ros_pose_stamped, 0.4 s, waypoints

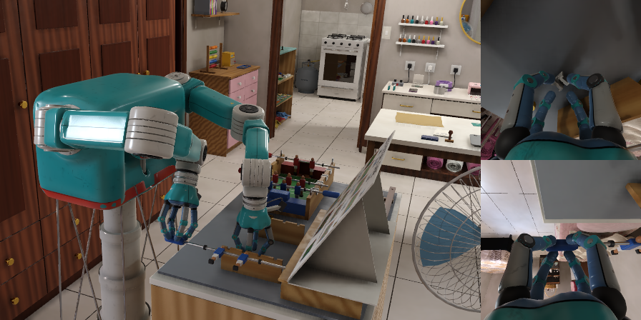R 308 -196 96, 7 -50 -86, 73 -57 39, 21, tips 0 -19 121, 20 0 123, 0 16 123, -15 0 122. L 467 -79 38, 0 1 -100, 98 18 0, 30, tips 0 22 123, 21 0 123, 0 -21 123, -22 0 123. Base. Camera 852 -1131 675, -36 87 -33, 92 39 4
right_pose: {position: {x: 0.3079, y: -0.1957, z: 0.0962}, orientation: {x: 0.882, y: 0.391, z: -0.073, w: 0.252}}
right_gripper: {position: 0.0214}
right_thumb: {thumb_x: 0.0000, thumb_y: -0.0189, thumb_z: 0.1210}
right_index: {index_x: 0.0199, index_y: 0.0000, index_z: 0.1233}
right_middle: {middle_x: 0.0000, middle_y: 0.0159, middle_z: 0.1230}
right_ring: {ring_x: -0.0151, ring_y: 0.0000, ring_z: 0.1224}
left_pose: {position: {x: 0.4666, y: -0.0791, z: 0.0379}, orientation: {x: -0.641, y: -0.768, z: -0.003, w: 0.002}}
left_gripper: {position: 0.0297}
left_thumb: {thumb_x: 0.0000, thumb_y: 0.0218, thumb_z: 0.1232}
left_index: {index_x: 0.0211, index_y: 0.0000, index_z: 0.1230}
left_middle: {middle_x: 0.0000, middle_y: -0.0214, middle_z: 0.1232}
left_ring: {ring_x: -0.0218, ring_y: 0.0000, ring_z: 0.1231}
base: {forward: 0.0000, left: 0.0000, turn_left: 0.000}

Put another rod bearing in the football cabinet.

right_pose: {position: {x: 0.3079, y: -0.1957, z: 0.0963}, orientation: {x: 0.882, y: 0.391, z: -0.072, w: 0.253}}
right_gripper: {position: 0.0066}
right_thumb: {thumb_x: 0.0000, thumb_y: 0.0022, thumb_z: 0.1089}
right_index: {index_x: -0.0181, index_y: 0.0010, index_z: 0.0943}
right_middle: {middle_x: 0.0000, middle_y: -0.0201, middle_z: 0.0930}
right_ring: {ring_x: 0.0179, ring_y: 0.0000, ring_z: 0.0954}
left_pose: {position: {x: 0.4659, y: -0.0804, z: 0.0255}, orientation: {x: -0.641, y: -0.768, z: -0.003, w: 0.002}}
left_gripper: {position: 0.0198}
left_thumb: {thumb_x: 0.0000, thumb_y: 0.0173, thumb_z: 0.1232}
left_index: {index_x: 0.0166, index_y: 0.0000, index_z: 0.1230}
left_middle: {middle_x: 0.0000, middle_y: -0.0169, middle_z: 0.1232}
left_ring: {ring_x: -0.0173, ring_y: 0.0000, ring_z: 0.1231}
base: {forward: 0.0001, left: 0.0000, turn_left: 0.000}
